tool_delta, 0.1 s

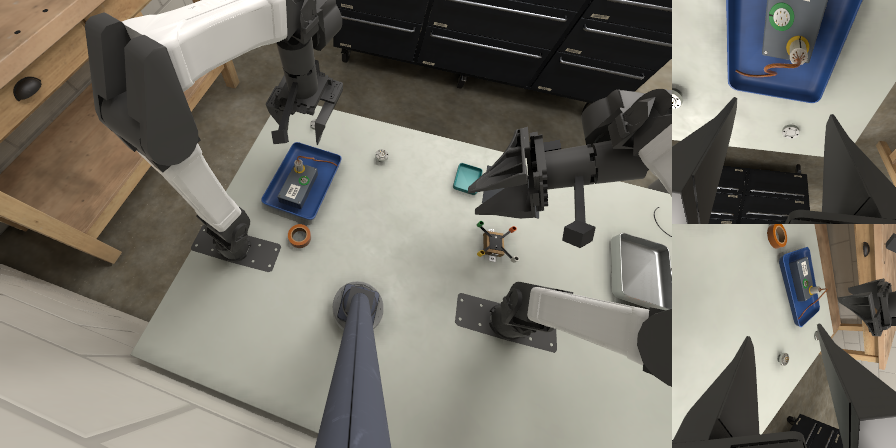R 233 408 234, -82 55 18, -50 -83 25, 54. L -75 481 438, 4 99 11, -93 0 37, 75. Camera 623, 0 91 42, 100 0 0

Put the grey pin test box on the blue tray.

done
